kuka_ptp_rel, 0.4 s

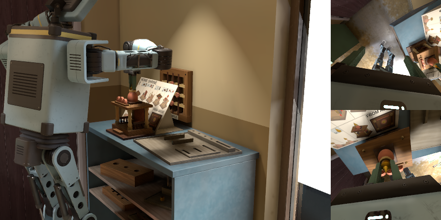R joints 98 29 -83 103 90 -96 99, 431 -104 256, 1 -1 -100, -42 -91 0, 26. L joints 126 62 -85 118 116 -108 88, 335 293 421, 0 0 -100, 46 -89 0, 110. Torso joints 511. Base. Camera -1262 -1600 610, 78 59 -21, 60 -80 0

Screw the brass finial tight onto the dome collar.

R: PTP_REL {A1 -0.18, A2 -0.11, A3 0.42, A4 -0.31, A5 -0.02, A6 -0.51, A7 34.68}
R: GRIP(36.8)
L: PTP_REL {A1 0.12, A2 -0.02, A3 0.08, A4 -0.01, A5 0.06, A6 -0.06, A7 0.05}
